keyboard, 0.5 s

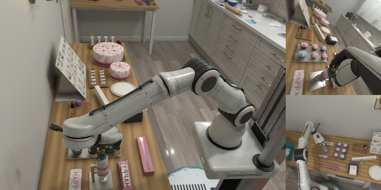R -107 736 571, -2 100 1, 44 0 90, 23, tips 21 46 176, 34 88 178, 9 92 177, -14 61 79, -31 59 72. Base. Camera 1734, 5 60 80, 100 -8 0

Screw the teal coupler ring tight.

> a1 f1 w2 e37 x16 thumb 2 0 0
